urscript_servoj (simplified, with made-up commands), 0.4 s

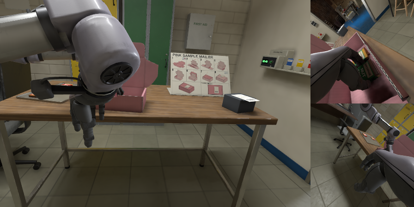R joints 16 2 92 48 -109 -84, 445 -156 902, -2 11 -99, -16 98 12, 50, tips 15 15 124, 23 79 126, 5 79 126, -14 80 121, -35 80 109. L joints 19 3 73 19 -58 -36, 586 264 840, 5 9 -99, -88 48 0, 52, tips 15 -13 124, 24 -80 125, 5 -81 125, -12 -42 58, -27 -39 53. Torso joints 561. Base. Camera 440 -514 1097, 43 84 -33, 90 -43 6
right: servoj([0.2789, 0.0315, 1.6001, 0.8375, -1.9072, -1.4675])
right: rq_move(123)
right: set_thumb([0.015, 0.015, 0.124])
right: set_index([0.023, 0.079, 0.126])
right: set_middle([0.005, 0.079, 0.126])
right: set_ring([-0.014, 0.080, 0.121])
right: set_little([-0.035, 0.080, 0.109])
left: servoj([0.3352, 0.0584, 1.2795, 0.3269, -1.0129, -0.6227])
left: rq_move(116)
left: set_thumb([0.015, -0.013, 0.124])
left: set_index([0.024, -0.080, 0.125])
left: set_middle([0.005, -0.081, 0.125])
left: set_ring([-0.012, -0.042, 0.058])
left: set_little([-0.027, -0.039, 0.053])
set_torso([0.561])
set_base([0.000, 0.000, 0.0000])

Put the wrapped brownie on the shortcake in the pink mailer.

right: set_index([0.024, 0.080, 0.126])
right: set_middle([0.005, 0.080, 0.126])
left: servoj([0.3340, 0.0585, 1.2821, 0.3257, -1.0127, -0.6218])
left: rq_move(111)
left: set_thumb([0.015, -0.012, 0.124])
left: set_index([0.024, -0.081, 0.125])
left: set_middle([0.005, -0.082, 0.125])
left: set_ring([-0.011, -0.041, 0.058])
left: set_little([-0.027, -0.039, 0.052])
